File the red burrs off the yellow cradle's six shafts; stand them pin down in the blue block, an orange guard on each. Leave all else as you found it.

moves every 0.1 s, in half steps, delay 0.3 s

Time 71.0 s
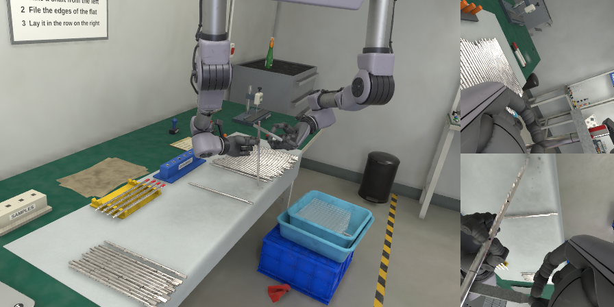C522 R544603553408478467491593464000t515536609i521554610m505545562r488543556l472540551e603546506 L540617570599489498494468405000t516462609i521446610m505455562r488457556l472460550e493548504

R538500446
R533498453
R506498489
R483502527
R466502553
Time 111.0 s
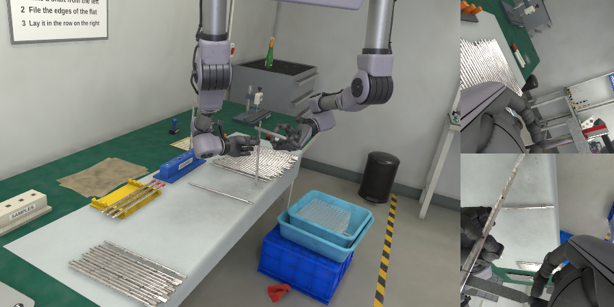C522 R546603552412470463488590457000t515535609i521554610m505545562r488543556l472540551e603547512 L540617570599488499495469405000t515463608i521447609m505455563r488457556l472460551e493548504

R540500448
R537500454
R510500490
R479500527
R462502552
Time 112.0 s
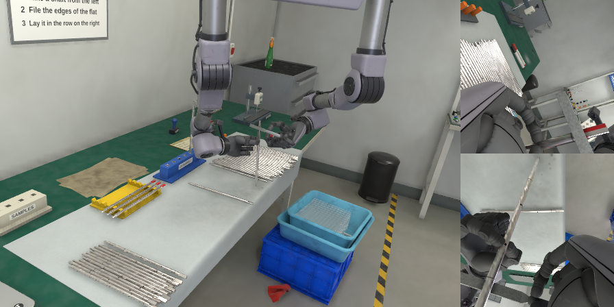C522 R542603557412471463488590458000t515535609i521554610m505545562r488543556l472540551e600548517 L540617570599488499495469405000t515463608i521447609m505455563r488457556l472460551e493548504

R508500489 L499506496
R479502529
R462502552 Lt501489496i499516485
R465502547
R478500518
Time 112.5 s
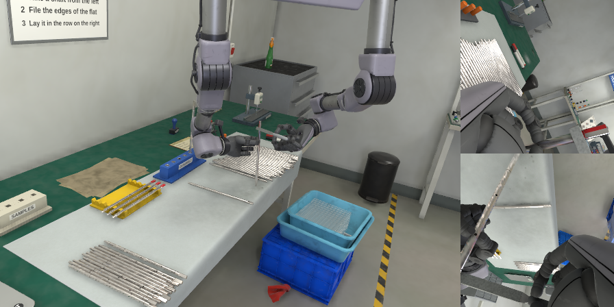C522 R548603549412471463488590457000t515535609i521554610m505545562r488543556l472540551e605547510 L541617569599488499495469405000t515463608i521447609m505455563r488457556l472460551e493548504

R489496494
R497484483506500489500
R500468490514502480500
R499460494519502475500
R499462494516502477500
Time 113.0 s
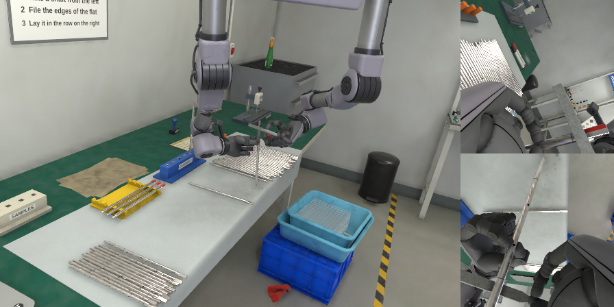C522 R541603557412471463488590458000t515535609i521554610m505545562r488543556l472540551e599548516 L540617570599488499495469405000t515463608i521447609m505455563r488457556l472460551e493548504

R499474496511500486500
hold
hold
hold
R502502490501506508500 L502506488500486502500
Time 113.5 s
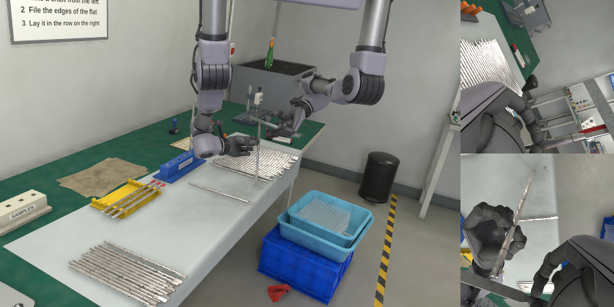C522 R541595555408493461505595470000t515535609i521554610m505545562r488543556l472540551e595546503 L540617570599488499495469405000t515463608i521447609m505455563r488457556l472460551e493548504

R502504480501510514500t505519488i499485491 L503506484502474502500
R505506472503512519500 L506506477504466503500
R502504476503512519500 L506506481504466503500
R504504478503512519500 L506506481504464501500
R504504476503512519500 L506506481504464501500
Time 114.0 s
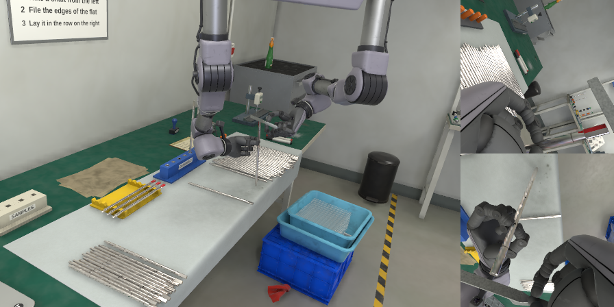C522 R541595554407488464499595470000t515535609i521554610m505545562r488543556l472540551e598545501 L541617569599489507503469405000t515463608i521447609m505455563r488457556l472460551e495548498

R502504478503512519500 L505506483504466503500
R502504478501510516500 L507506485502468502500
R502502486500506510500 L504506489500480500500
L501506494500492500500
L498506498500498500500
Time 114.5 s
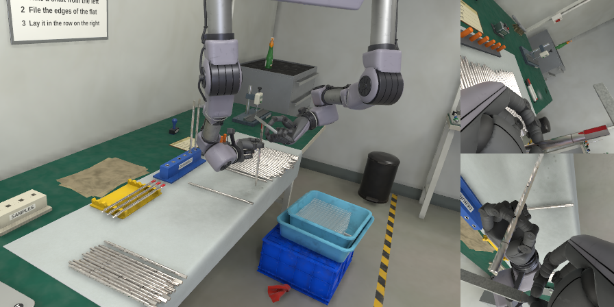C522 R541596548408472474479594474000t515535609i521554610m505545562r488543556l472540551e604543496 L542617566593490536533474409000t515463608i521447609m505455563r488457556l472460551e500547488

L498506498
hold
R500502500
R506518503504496499500
R511536506509494497500
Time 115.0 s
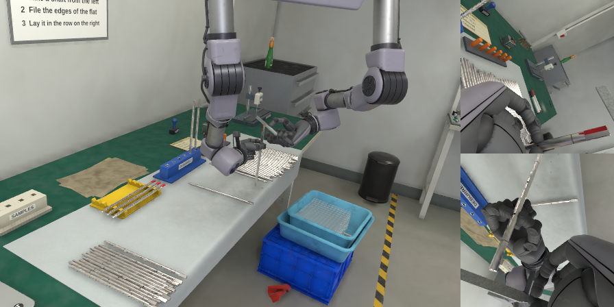C522 R542596546408468476474593475000t515535609i521554610m505545562r488543556l472540551e606542495 L542617566589489545541475412000t514463608i521447609m505455563r488457556l472460551e501547486

R513544508509492497500
R513542508507492497500
R508526512504494499500
R506510513
R511502494
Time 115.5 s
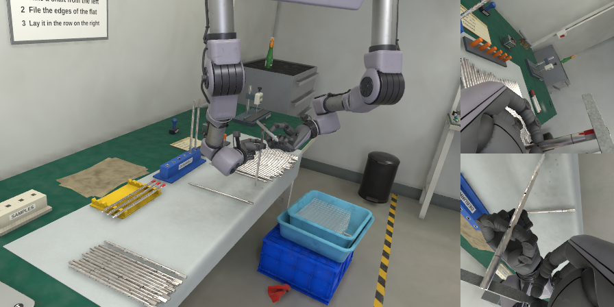C522 R543602547409470472476594478000t515535609i521554610m505545562r488543556l472540551e606544499 L542617566589489545541475412000t514463608i521447609m505455563r488457556l472460551e501547486

R519504471
R526506456
R523504462
R508500491
R487496524
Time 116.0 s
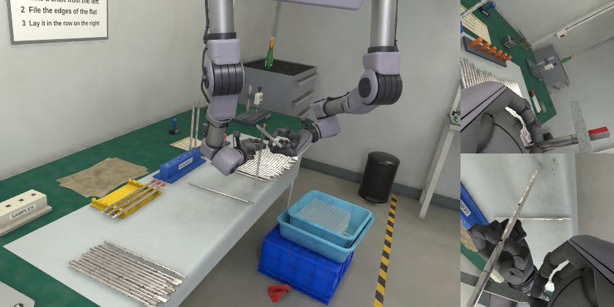C522 R546606546410471468477595479000t515535609i521554610m505545562r488543556l472540551e607545501 L542617566589489545541475412000t514463608i521447609m505455563r488457556l472460551e501547487

R474494544
R476496540
R497500508
R514504476
R526506456 Lt503487496
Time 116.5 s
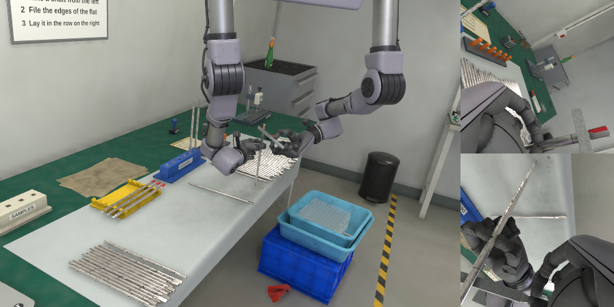C522 R546606547410471468477595479000t515535609i521554610m505545562r488543556l472540551e607545501 L542617566589489545541475412000t514463608i521447609m505455563r488457556l472460551e501547487

R524504460
R508500491
R487498524
R476496544
R476494540
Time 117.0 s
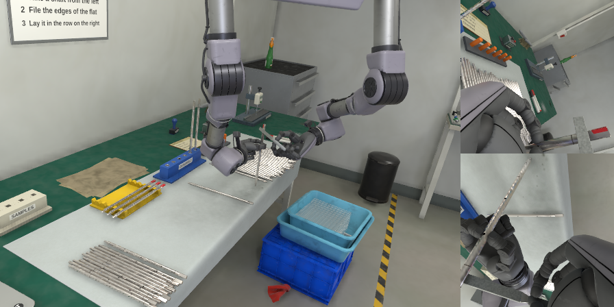C522 R549606542410471468477595479000t515535609i521554610m505545562r488543556l472540551e609543498 L542617566589489545541475412000t515464608i521447609m505455563r488457556l472460551e501547486

R497498508
R514504476
R526506456
R524504458502502498500
R507500475508506489500
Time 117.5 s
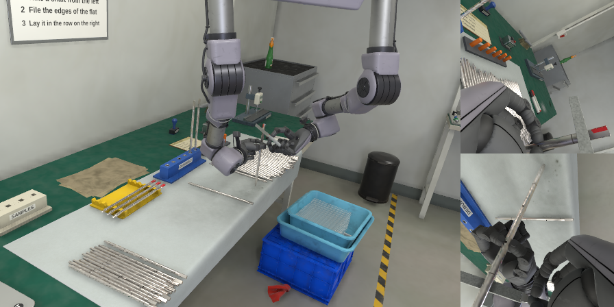C522 R545605549410471468477595479000t515535609i521554610m505545562r488543556l472540551e606545503 L542617566589489545541475412000t515464608i521447609m505455563r488457556l472460551e501547487

R491494492512512480500
R490488500511516482500
R498486500509516485500
R494488519
R480492545500504498500
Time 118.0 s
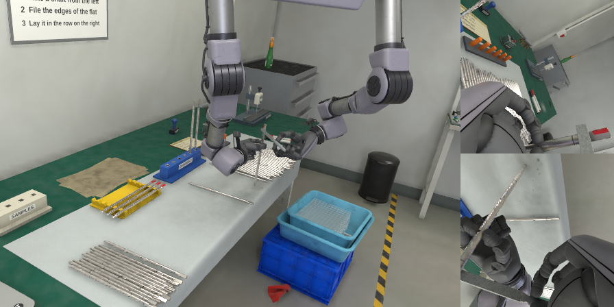C522 R548606541407480471484597484000t515535609i521554610m505545562r488543556l472540551e608541493 L542617566589489545541475412000t515464608i521447609m505455563r488457556l472460551e501547487

R469492561t504518489i499484489
R474494552
R494498509
R516504466
R529508440
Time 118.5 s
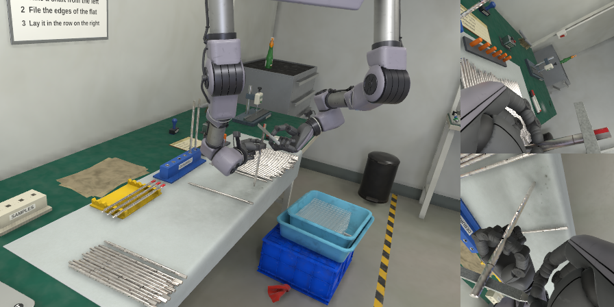C522 R544604549404487477489599489000t516536609i521554611m505545562r488543556l472540551e604541492 L542617566589489545541475412000t515464608i521447609m505455563r488457556l472460551e501547487

R526506446
R506502489
R484496534
R471492560
R474492552
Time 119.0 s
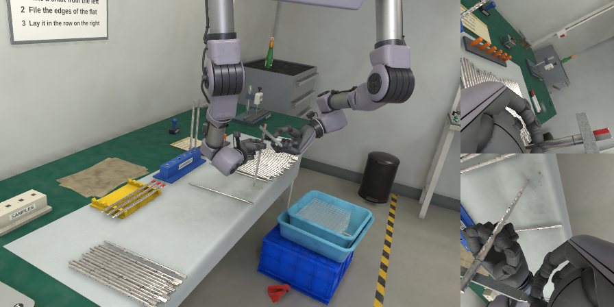C522 R547604543404487477490599488000t516536609i521554611m505545562r488543556l472540551e607539487 L542617565589489545541475412000t515464609i521447609m505455563r488457556l472460551e501547487

R494494511501500496500
R516494466503502494500
R527494438503502492500
R527494442503502494500
R504494489
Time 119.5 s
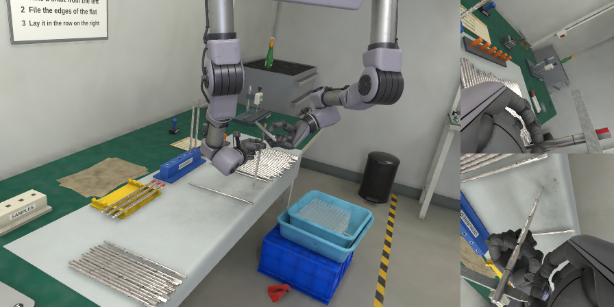C522 R543603552403488477490599489000t516536609i521554611m505545562r488543556l472540551e603542493 L542617566589489545541475412000t515464609i521447609m505455563r488457556l472460551e501547487

R484494532
R471492560
R474494552
R496498511t503517490i499483487
R516504466
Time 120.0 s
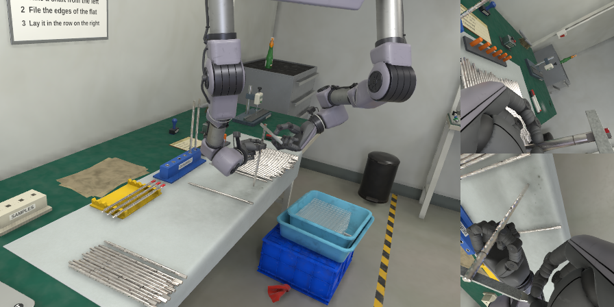C522 R546602545403492478494599491000t516536609i521554611m505545562r488543556l472540551e605539486 L542617566589489545541475412000t515464609i521447609m505455563r488457556l472460551e501547487

R529508440500500498500 Lt502486494i499515486
R526506446
R504502476
R482496507
R467482537t504514492i499482485
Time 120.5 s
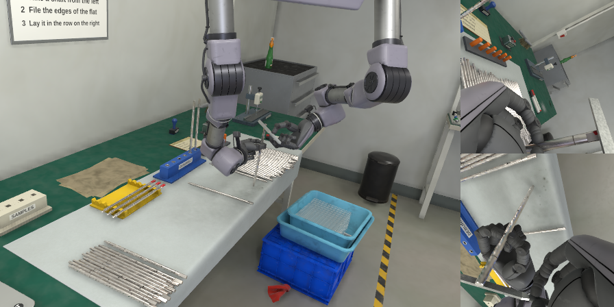C522 R546602545403492478494599491000t515538608i521555612m505545562r488543556l472540551e604539486 L542617565589489545541475412000t515464609i521447609m505455563r488457556l472460551e501547487

R469472545
R482476533
hold
hold
hold
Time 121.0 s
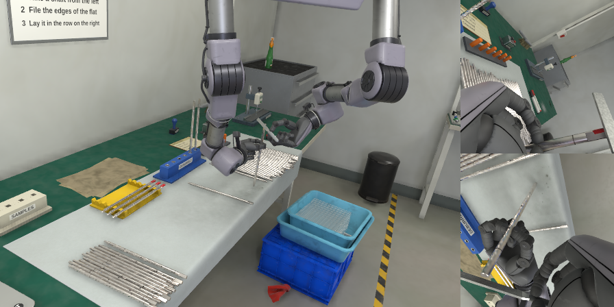C522 R542599547403492478494599491000t515538608i521555612m505545562r488543556l472540551e600539486 L542617566589489545541475412000t515464608i521447609m505455563r488457556l472460551e501547487

R500486500t503513494i499483486 L499502496t502487495i499514487
R502472500t503512494i499484487 L499498496t502489496i499513488
R511466504505496495500t503511495i499485488 L499492496i499513489
R525470511512492488500t503510496i499487490 L500484500t502490497i499512490
R537484519520490481500 L502480500t502491497
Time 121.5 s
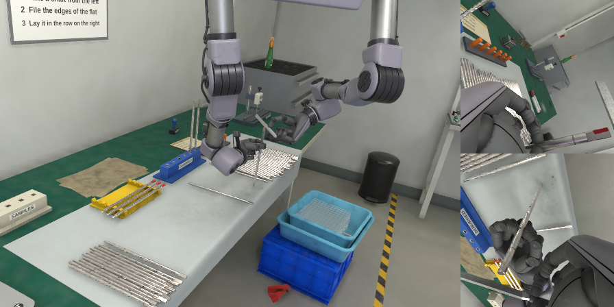C522 R541597549403492478494599491000t515537607i521555611m505545562r488543556l472540551e600540486 L542617566589489545541475412000t515464608i521447609m505455563r488457556l472460551e501547486

R549500523523488476500t503509496 L500478500
R552508528525488474500i499488490 L494478499i499511490
R551510534527488474500t503509497 L490476498502500498500t502492497
R550514536527490472500 L481474493502502498500i499511491
R550518539527490472500 L470474488505504497500
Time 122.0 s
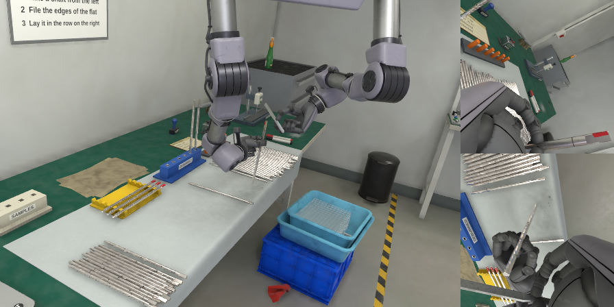C522 R549592552405508471507600503000t514538607i521554610m505545562r488543556l472540551e602539485 L542613565589490544541474412000t514464608i521447609m505455563r488457556l472460551e504545480

R547520541527490472500 L462476485505504497500
R544524547527492474500 L464476487507504495500
R544530549527492472500 L466472486507506495500
R544536551527492472500 L464470485507508495500
R539542552527492472500t503508497 L464470483507508495500
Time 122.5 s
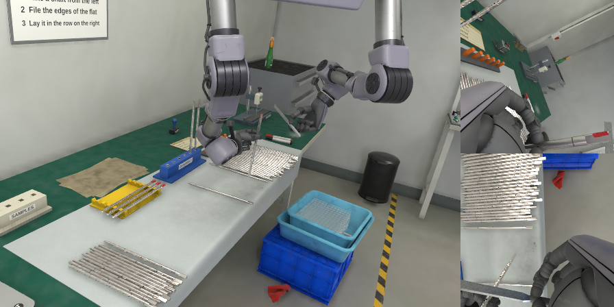C522 R562597562413537468529591529000t514538607i521554610m505545562r488543556l472540551e605540488 L536607563590487542538476411000t514464608i521447609m505455563r488457556l472460551e502544473

R537546551527492472500 L470470484507508495500
R535550551527492472500 L477474490509508494500
R534552549528490470500 L484480499513508494500
R532552546526490470500 L502492513515502497500
R529552544526490470500 L518498524513498496500
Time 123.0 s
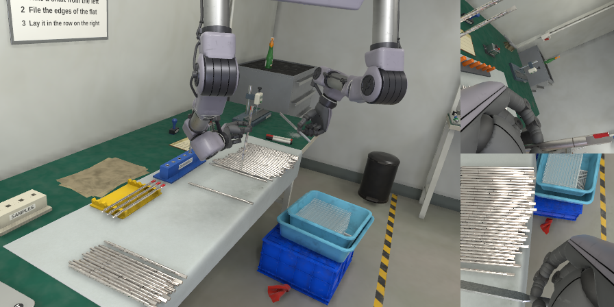C522 R575608576429566475547570554000t514538607i521554610m505545562r488543556l472540551e603543495 L527598558592481535531480407000t514464608i521447609m505455563r488457556l472460551e495543467

R527550540524488470500 L528498525513496496500
R524550537522488469500 L524494523513496498500
R522548535522488469500 L521488518510496500500
R521544530524488470500 L518484513508498499500
R522538524524488470500t504507498i499487490 L514484511508500499500
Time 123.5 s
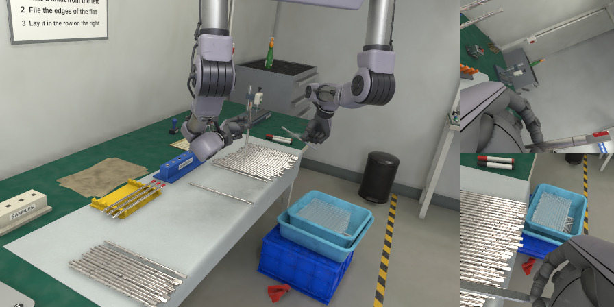C522 R584622588452586485555543572000t514538607i521554610m505545562r488543556l472540551e598545500 L529596562591474531530491405000t514464608i521447609m505455563r488457556l472460551e496545475

R518534522524490470500 L511486508508500501500
R517526517523490474500 L509488508506500501500
R512518512522492478500 L506490503504500499500
R507510505519494485500 L504492503
R502506502512494492500
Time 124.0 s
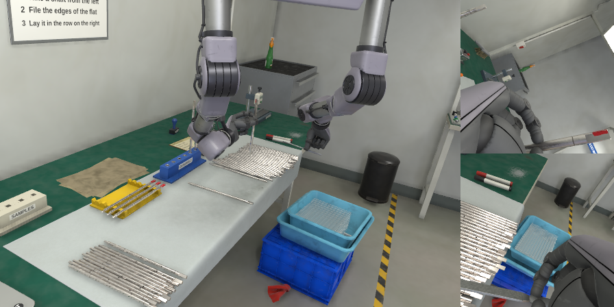C522 R590632596475597498554516582000t515537608i521554610m505545562r488543556l472540551e595546503 L533593565591471531531497405000t514464608i521447609m505455563r488457556l472460551e498545477

Rt502505499i499491493m500499501 L502498500t503491497i499510492
R500500500502500498500t502503500i500494496m500499503r500499502l500499501
Rt502503499m500499504r500499503l500499503
R500500500
Rt501506497i499493495r500500502 B499500501
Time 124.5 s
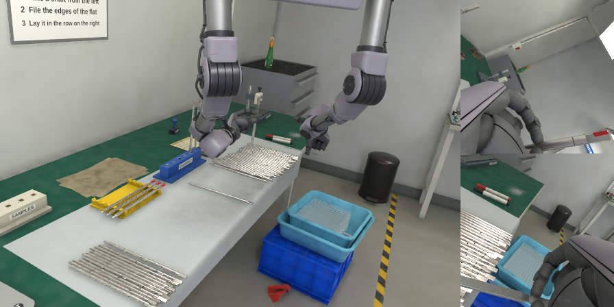C522 R593635598486599509550499586000t515536608i521554610m505545563r488543556l472540551e596546503 L534591566591470530531499405000t514464608i521447609m505455563r488457556l472460551e499545477

Rt501507497 B494504511
Rt501508496i499492494 B486510527
Rr500500499l500500499 B476516545
Rt502509496i499491494m500500499 B469519557
B467520561
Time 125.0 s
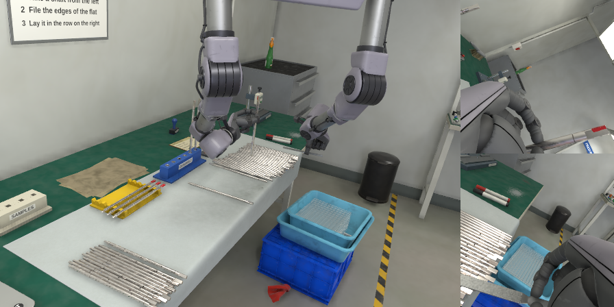C522 R592634598487599510550498587000t515535609i521553610m505544566r488542559l473539554e596546503 L534591565590470531532499405000t515464609i521447609m505455563r488457556l472460551e499545476

Rt502511495i499490493m500500498r500500499l500500499 L500500500500498500500 B471518554
B478514541
Rt502512495i499489492m500500498r500501498l500501498 B489507521
L503498505 B495505513
B494511521
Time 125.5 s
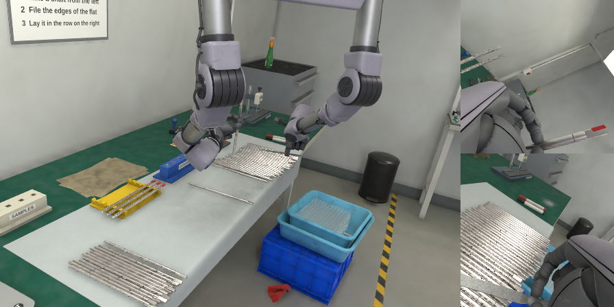C522 R568634588485599507533498594000t515535609i521553610m505544565r488542558l473539553e590546496 L517591545583471548550499413000t515464609i521447609m505455563r488457556l472460551e500545451

B488521539
B483529554
B481531560
B482530556
B485524545
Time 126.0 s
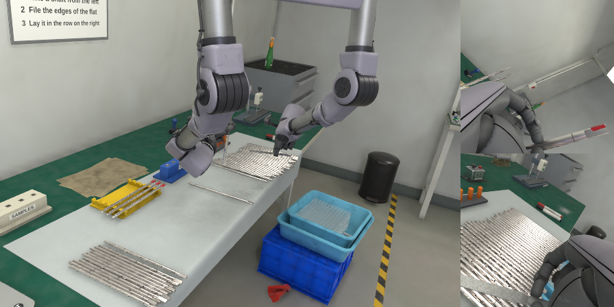C522 R555634584484599506524498597000t515535609i521553610m505544563r488543556l472540551e586546493 L508591536577470556558499419000t515464609i521447609m505455563r488457556l472460551e500545440

B491515528
hold
hold
hold
hold
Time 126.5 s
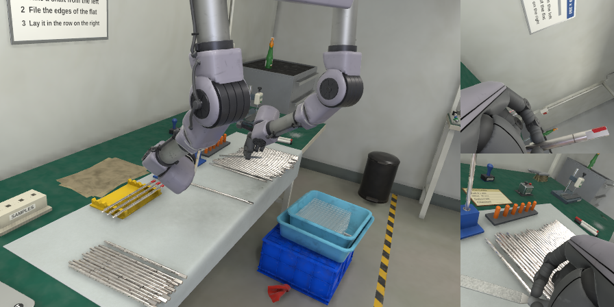C522 R529635570484599503506498600000t515535609i521553610m505544563r488543556l472540551e575546488 L491591515567471569571499430000t515464609i521447609m505455563r488457556l472460551e501545420

hold
R500500500
hold
hold
R500504500 L500504500
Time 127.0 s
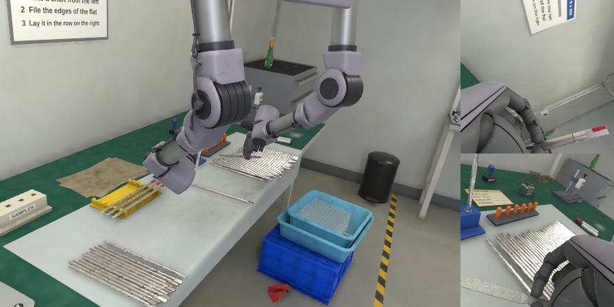C522 R529634571484599503506498600000t515535609i521553610m505544563r488543556l472540551e575546488 L491591515567470569572499430000t515464609i521447609m505455563r488457556l472460551e501545420

R500516500e500516500 L500516500e500516500
R500532500e500534500 L500532500e502534498
R500546500e500546500 L500546500e500546500
R500552500e499546504 L500552500e495546505
R500552502e499546506 L500552502e493546505
